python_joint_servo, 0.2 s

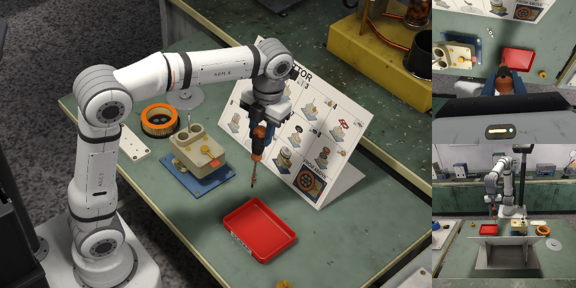R joints 11 5 96 -2 85 -27, 473 -93 261, -10 -2 -99, 27 -96 -1, 31. Torso joints 352. Base. Camera -184 -829 1292, 40 55 -73, 81 -58 0
arm.servo_j([0.200, 0.092, 1.670, -0.041, 1.478, -0.467])
arm.gripper.move(0.031)
torso.move(0.352)
base.move(0.000, 0.000, 0.000)

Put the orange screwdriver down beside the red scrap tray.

arm.servo_j([0.255, 0.192, 1.589, -0.015, 1.539, -0.081])
arm.gripper.move(0.000)
